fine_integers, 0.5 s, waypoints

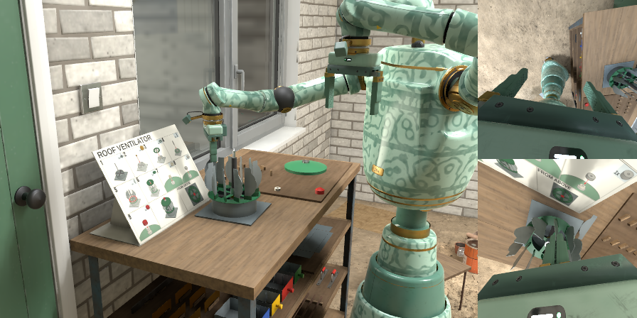R 609 -269 180, 0 -1 -100, -11 -99 1, 1. L 422 260 433, 0 0 -100, 43 -90 0, 110. Base. Camera 1010 1202 621, -30 -91 -28, -95 32 0
60851,-26948,18022,31267,-1694,-54,70,42187,26013,43323,-30659,-6853,-10,11000,0,0,0

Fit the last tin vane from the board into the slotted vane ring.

60826,-26937,16871,31262,-1684,-51,0,42184,26015,43325,-30658,-6853,-11,11000,-1,2,-1
